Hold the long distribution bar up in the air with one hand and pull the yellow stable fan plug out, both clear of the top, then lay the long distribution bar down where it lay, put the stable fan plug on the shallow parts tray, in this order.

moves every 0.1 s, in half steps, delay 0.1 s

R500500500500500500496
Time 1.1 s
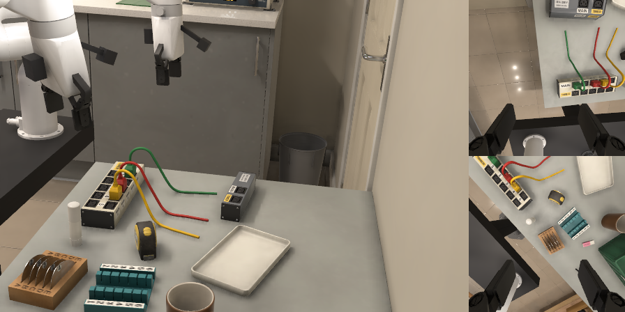C524 R432595502508599510568502427089e324528472 L466611615505600492478493403089e369526666

R501502501 L499502499500502500500
R502504504501498499495 L497506497499506499500
R502510510504496498500 L491514495496514496500
R501516514507492495496 L487522493494522495500
R502524521510488495500 L483530492493530493500
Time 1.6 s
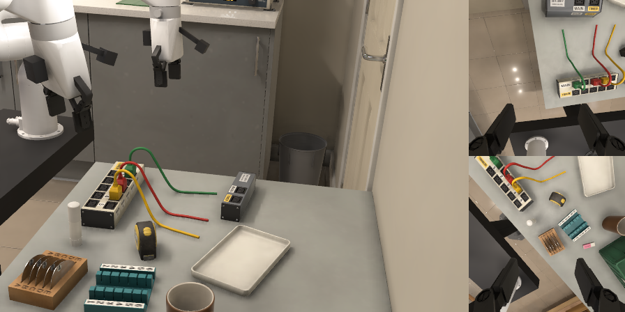C524 R433597503508599512570503428079e324528471 L465613614506599490472492404089e369526667

R504532528511486494496 L480536489491536492500
R507538534514484491500 L480538489490538490500
R506542535515482492496 L478538488490538490500
R507542534517482491500 L477538487490538490500
R508542538517480491496 L478538488490536490500
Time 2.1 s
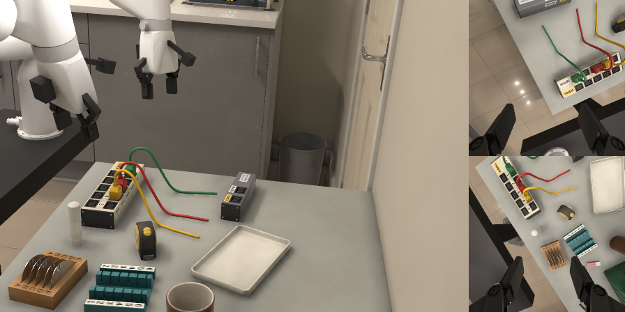C524 R434604509511597522578506437069e325528470 L461620612508598482447489416089e367528672

R506542538517480491500 L477538487490536490500
R507542537517482491496 L478538488490536490500
R506542538518482489500 L477538490490538490500
R507542537518482489496 L478538488490538490500e515512528
R506542538515480490500 L478536488490536490500
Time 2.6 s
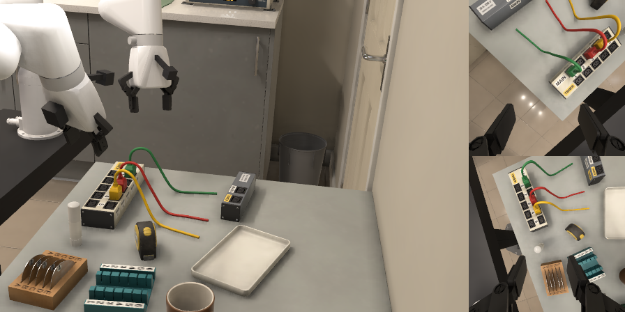C524 R436615519513591539588507453059e330527469 L455631609508595470420488441089e369529677

R506542538515480490496 L478538488490536490500
R506542538517482491500 L478538488490538490500
R507542537517482491496 L478538488490538490500
R507542537517482491500e548498510 L477538490490538490500
R504542537517482491496e549498518 L477538490490536490500
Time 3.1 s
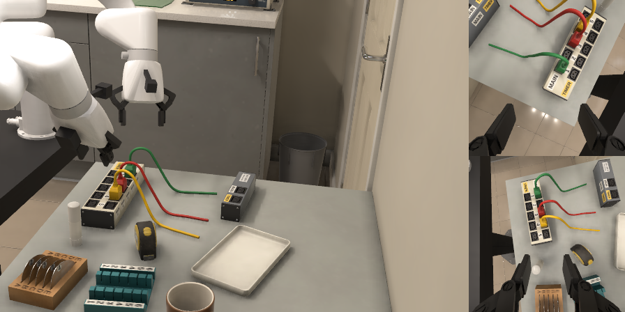C524 R437625529512585552595505469049e339526470 L449640606504592460405491470089e374532682

R507540534517482491500e548498531 L478536488490536490500
R506540535514482491496 L477538490490536490500
R504534528512486492500 L478536491491536492500
R504528523511488494496 L480532489491532492500
R505516518508492494500 L486524492493526493500
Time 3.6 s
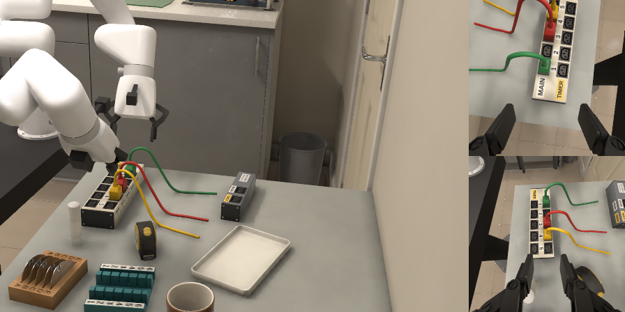C524 R438635536509577563599502484039e351525480 L444649603496588453400497501089e383535687

R508508515505494494500 L488518495496518496500
L494510497497510497500
hold
R500500500501500499500
hold
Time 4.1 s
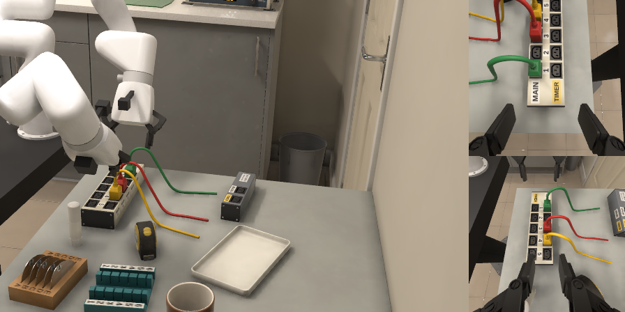C524 R439636539509575566599500487037e352526497 L442652602493587450401500513089e388538689

hold
R500510506503500500500 L500508494
R502522515506500500500 L501518487
R505542530508500500500 L499534477
R508556538511500500500 L499546469
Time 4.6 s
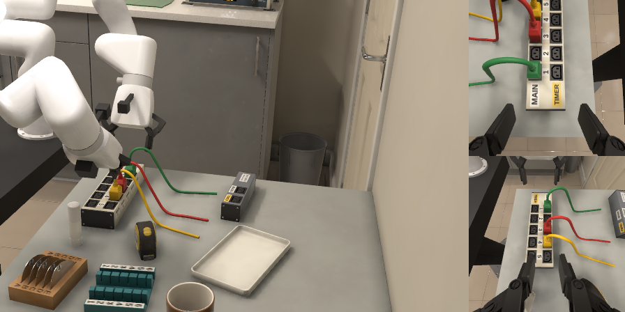C524 R439639540509573567599500487037e353527503 L442654601493587450401500513089e390538688

R507566542508500500500 L497552465500502500500
R506564544 L497552468
R504554539 L498548473501500499500
R504544539e516532548 L495542476
R504532531e510526536 L498530482
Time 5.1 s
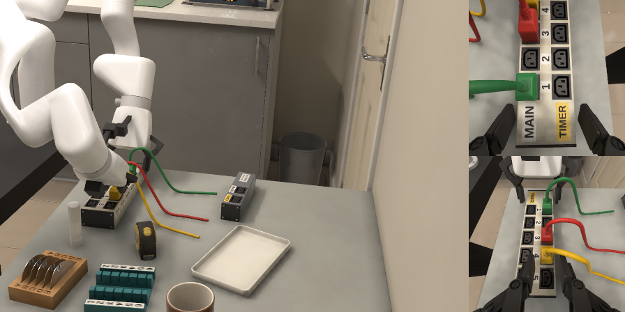C524 R441654551509570571599500488037e361536523 L441667593492586450401499514089e408541679

R502524524 L497522486
R501512514 L498512493
L500506497
hold
R500500500
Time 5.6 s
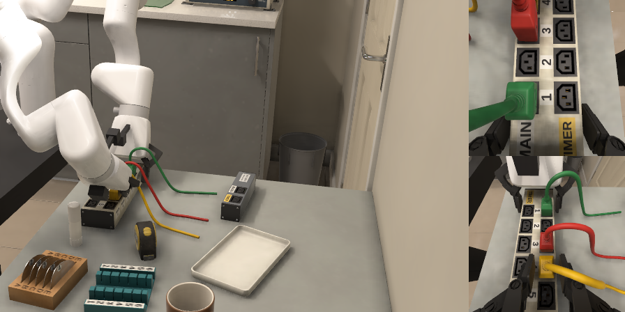C524 R442658555509570571599500487037e363540528 L441671591493587451401500513089e414543675

hold
R500500500500500500463 L500500500500500500460
L500500500500500500460
R500500500 L500500500500500500460
L500500500500500500460
L500500500500500500490
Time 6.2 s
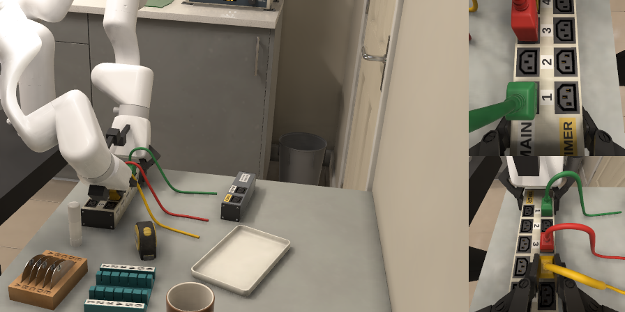C524 R442658555509570571599500487021e363540528 L441671591493587451401500513075e414543674

L500500500500500500490
L500500500500500500490
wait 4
R500492500 L500490500
R500480500 L500478500
R501456499 L501456499
R501440499 L500440497
R501426499 L500426497
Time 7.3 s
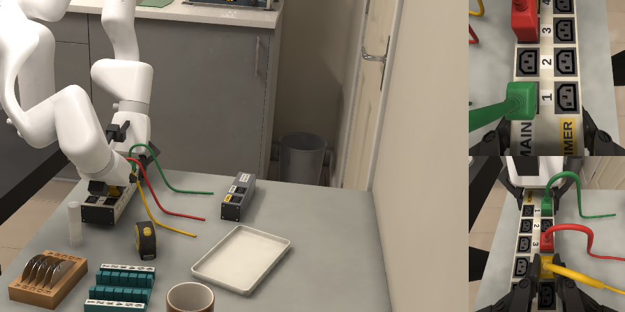C524 R442654555509570571599500487021e361538525 L441667591493587451401500513075e410541676

R500422500e467460436 L500422500
R499422499503500500500e469464430 L500422500
R500428500 L500428500
R501446499 L501446499
R501462499 L501464499
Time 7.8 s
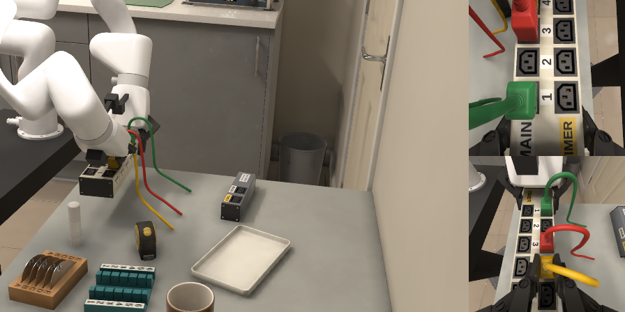C524 R441638555510570571599499487021e353529509 L441651591494587451401500513075e393536684

R501478499 L500482500
R500488500
hold
hold
hold
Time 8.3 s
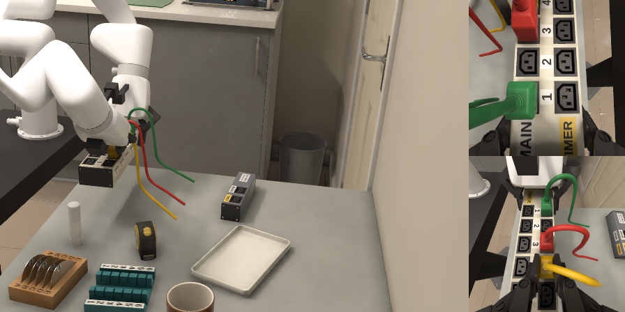C524 R442631555509570571599500487021e352527503 L441644591493586450401500513075e389536686

hold
hold
hold
hold
hold
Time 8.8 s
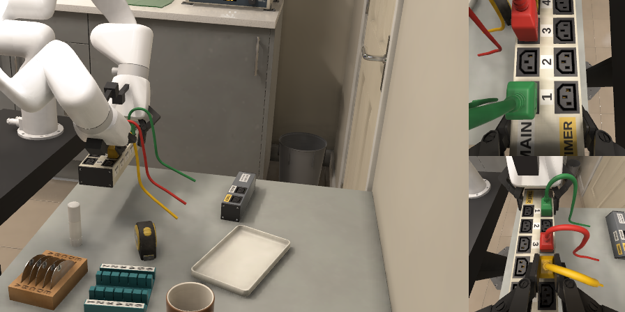C524 R442631555509570571599500487021e352527503 L441644591493586450401500513075e389536686

hold
hold
hold
hold
R497498503490500490500 L500500500506500500500
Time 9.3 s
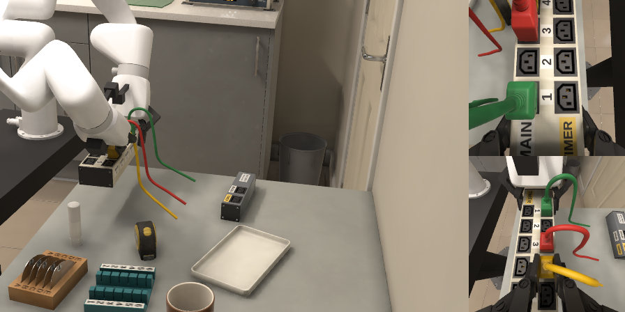C524 R442631555509570571599500487021e352527503 L441644591493586450401500513075e389536687

R496498502483500486500 L500500500508500500500
R501496496506500503500 L500500500510500498500
R508496488529500522500 L500500500511500500500
R506494497512500508500 L501500501
R495494506477500484500
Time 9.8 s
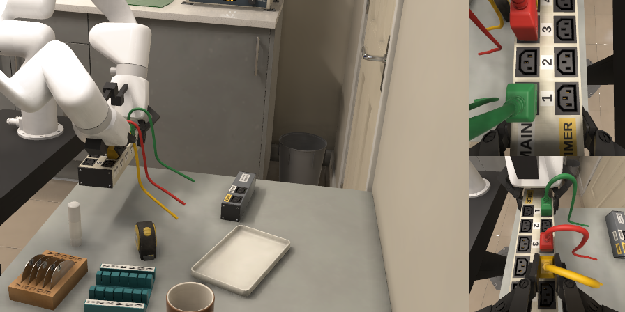C524 R442631554508567573599502487021e352527505 L441644590494589454401500513075e388534683

R497494503488500492500e491490459
R508498491522500515500e520514546
R507498493517500511500 L503500500503500500500
R496498504480500487500
R494496503484502488500
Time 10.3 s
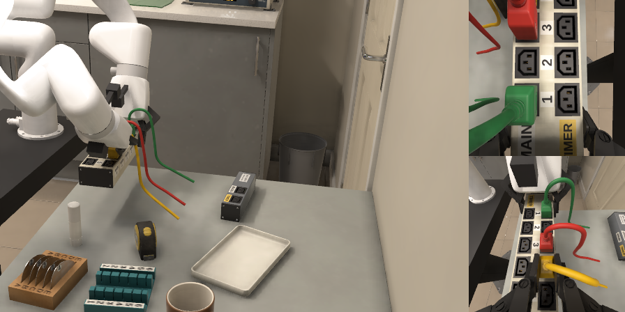C524 R442631554507566574599504488021e353527505 L441645590494590457401499513075e388533682

R505500491516500512500e516510539
R508498488520500513500e513512553 L501500499504500501500
R499496501488500492500e493494472 L500498503503500500500
R495494506478500482500e485486437
R503500494506500505500e507504510
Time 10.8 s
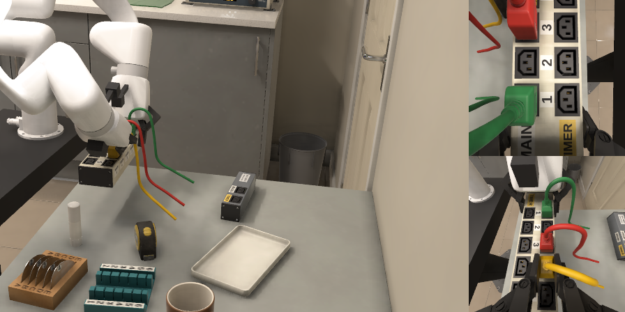C524 R441630555509569572599500487021e351526502 L441644591494590457401500514075e388533682

R508498488525500517500e519514559
R501498499500500500500 L501500501503500500500
R495496506474502481500
R499498499494500495500e496496477 L499500501503500500500
R508498486526500519500e522514553
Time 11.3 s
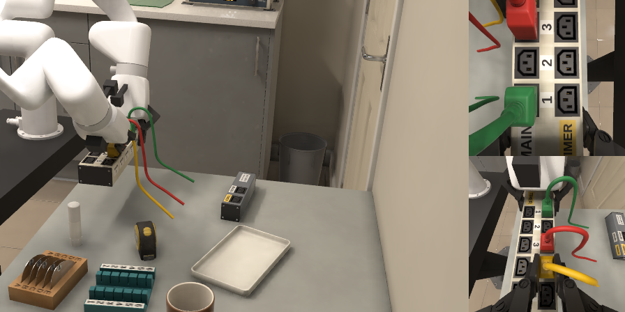C524 R441630555510570571599499488021e351526498 L441644591494590457401500514075e387533682

R505498494512500508500e509506525
R497498506477500484500e491490439 L500498503501500501500
R497496500488500492500e492492465
R508498488522500515500e520512543
R507498493512500508500 L503500500504500498500
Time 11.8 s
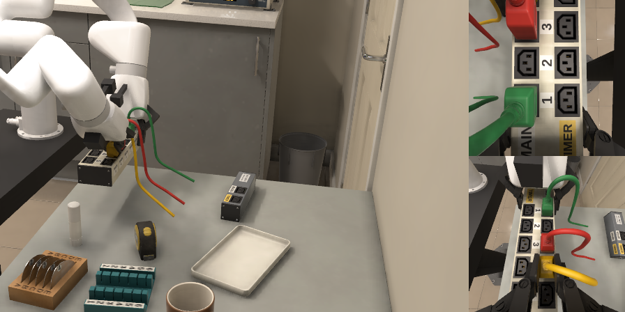C524 R441630555511572568599497487021e351526497 L440644591494591458401500513075e387533681

R496498507478500485500 L502500504503500500500
R497496500488502492500
R508498488522500515500e517512546
R507498493512500508500 L503498500
R497498506478500485500 L500498503501500501500
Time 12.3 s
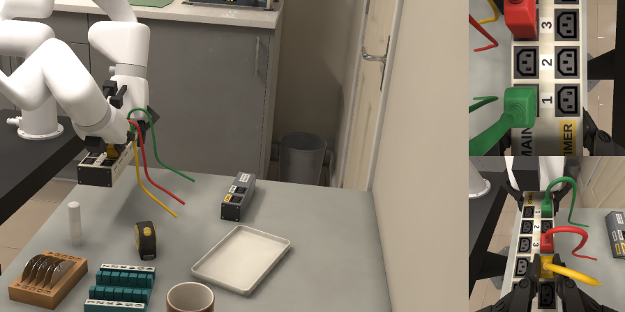C524 R441630554508567573599502487021e352526501 L441645590495592460401500514075e387532679

R497496503488502492500 L499498501
R508498488522500515500e517512546
R507496493512500508500e508504527 L504498498504498498500
R499498507478500482500
R497496503487500491500
